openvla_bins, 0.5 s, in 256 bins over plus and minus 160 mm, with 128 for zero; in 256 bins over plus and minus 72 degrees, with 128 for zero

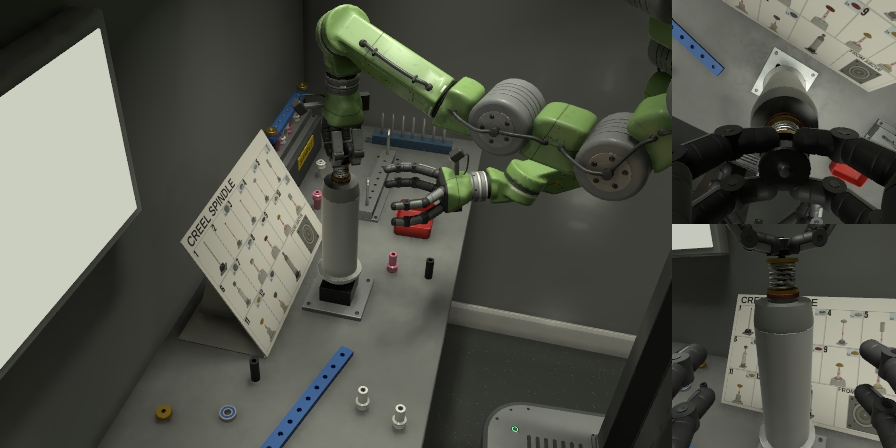R 114 -58 1360, -100 9 1, -5 -61 79, 110, tips 18 -63 147, 18 63 147, -18 63 147, -18 -63 147. L 10 -120 1306, -1 79 61, -23 -59 77, 8, tips 19 13 129, 18 -11 130, -18 -11 129, -18 11 130. Base. Camera 1812, 1 -79 -61

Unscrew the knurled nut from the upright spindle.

128 128 128 128 128 128 222 128 128 128 128 128 128 128 128 128 128 128 128 128 128 128 128 45 65 0 128 126 128 128 130 128 128 129 128 128 127 128 128 128 128
